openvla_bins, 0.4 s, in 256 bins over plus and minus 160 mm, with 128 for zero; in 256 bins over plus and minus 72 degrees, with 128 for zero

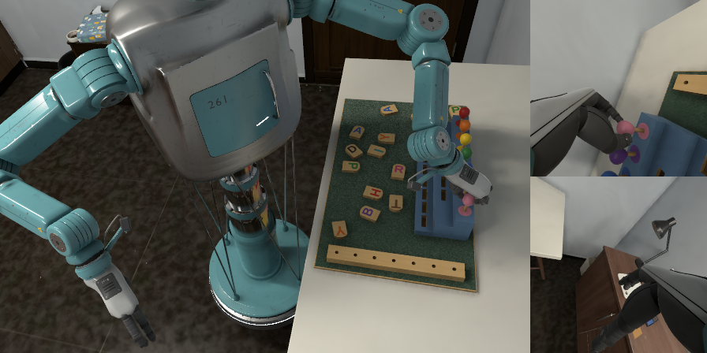R -258 280 914, 12 62 77, 52 62 -58, 96, tips 15 -12 123, 21 106 124, 4 106 125. L 494 52 1089, 32 37 87, -83 -34 45, 12, tips 15 -28 124, 16 -66 125, 6 -44 63. Camera 1086, -12 -62 -77

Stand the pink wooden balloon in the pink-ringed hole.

128 128 128 128 128 128 255 128 128 128 128 128 128 128 128 128 128 130 130 128 128 128 0 128 132 130 128 124 130 128 128 128
